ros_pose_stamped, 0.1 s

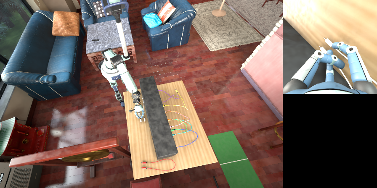R 728 61 34, 58 -15 -80, -78 20 -60, 23, tips 0 28 102, 13 8 147, -13 8 147. Base. Camera 1189 6 1254, -50 12 -86, 38 92 -9
pose: {position: {x: 0.7279, y: 0.0609, z: 0.0345}, orientation: {x: -0.581, y: 0.751, z: -0.250, w: 0.190}}
gripper: {position: 0.0235}
thumb: {thumb_x: 0.0000, thumb_y: 0.0284, thumb_z: 0.1020}
index: {index_x: 0.0130, index_y: 0.0081, index_z: 0.1469}
middle: {middle_x: -0.0134, middle_y: 0.0077, middle_z: 0.1468}
base: {forward: 0.0000, left: 0.0000, turn_left: 0.000}

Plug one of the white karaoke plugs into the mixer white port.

pose: {position: {x: 0.7287, y: 0.0599, z: 0.0253}, orientation: {x: -0.580, y: 0.751, z: -0.250, w: 0.191}}
gripper: {position: 0.0230}
thumb: {thumb_x: 0.0000, thumb_y: 0.0283, thumb_z: 0.1021}
index: {index_x: 0.0127, index_y: 0.0081, index_z: 0.1471}
middle: {middle_x: -0.0135, middle_y: 0.0077, middle_z: 0.1467}
base: {forward: -0.0001, left: 0.0001, turn_left: 0.000}
